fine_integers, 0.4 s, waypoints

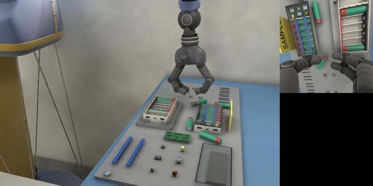R 750 -83 69, 9 -3 -100, -94 31 -10, 26, tips 0 -25 159, 15 24 160, -15 23 160. Base. Camera 738 -1049 433, -17 92 -36, 98 18 0
75042,-8303,6919,-18051,24994,-1267,2559,0,-2467,15888,1517,2365,16035,-1517,2319,16017,0,0,0

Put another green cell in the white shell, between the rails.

78007,-4960,6272,-11217,28178,-3331,2584,0,-2484,15893,1517,2321,16026,-1517,2274,16009,-2,-10,-8
